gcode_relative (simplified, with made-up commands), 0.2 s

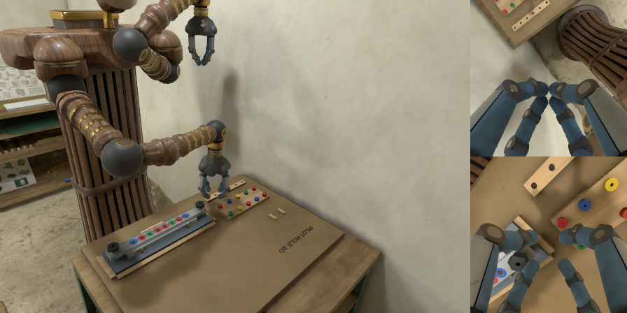R 515 65 135, -1 -1 -100, 99 -14 -1, 49, tips 0 -35 179, 34 -1 179, 1 34 178, -35 1 179. L 289 253 621, 0 0 -100, 0 -100 0, 10, tips 0 14 179, 14 0 178, 0 -15 179, -14 0 178. Base. Camera 1169 -782 867, -49 74 -46, 82 57 4

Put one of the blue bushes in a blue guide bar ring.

T1 G91 G1 X10.7 Y39.9 Z-6.3 A0.3 B-0.2 C-0.9 S49.9
T1 M100 (ring) 0.4 -1.1 0.4
T2 G91 G1 X0.2 Y0.3 Z-0.1 A0.0 B0.0 C0.0 S9.8
